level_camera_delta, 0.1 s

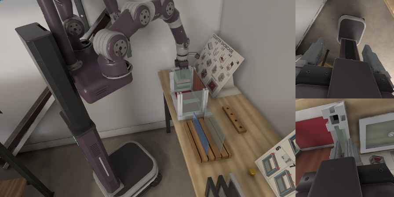R 147 664 1001, 0 100 0, -10 0 100, 20. L -201 490 1052, 0 100 0, 64 0 -77, 94. Base. Camera 813, -7 64 77, 99 12 0

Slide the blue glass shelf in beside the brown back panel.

R500476500 L500500500 B500500500
